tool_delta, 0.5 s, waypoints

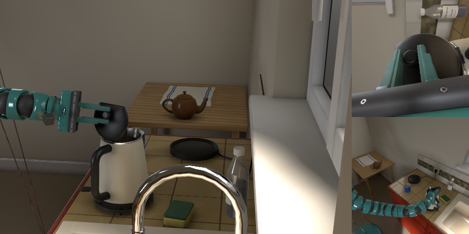R -191 441 1322, 99 11 -3, -12 97 -21, 23. Camera 736, 0 32 95, 100 0 0

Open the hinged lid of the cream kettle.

R503502498501500504494
